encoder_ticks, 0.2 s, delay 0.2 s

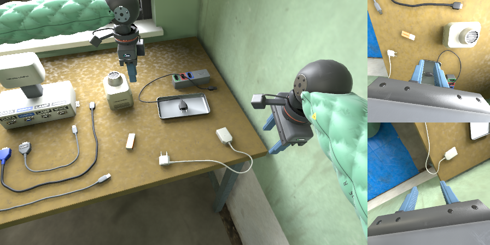R joints 94 38 -89 79 -83 85 -89, 926 -194 213, 8 14 -99, 76 64 15, 56. L joints 94 39 -88 82 93 -96 -4, 892 255 207, -2 -2 -100, 74 67 -3, 25. Torso joints 544. Camera 515 -201 684, 52 35 -78, 59 -80 3
3122,2480,1032,2952,1099,3015,1040,56,3118,2489,1047,2981,3111,957,2001,25,544

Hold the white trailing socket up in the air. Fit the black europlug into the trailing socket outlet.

3070,2406,1038,2886,1086,2911,1428,56,3092,2395,1039,2825,3094,986,1614,25,541
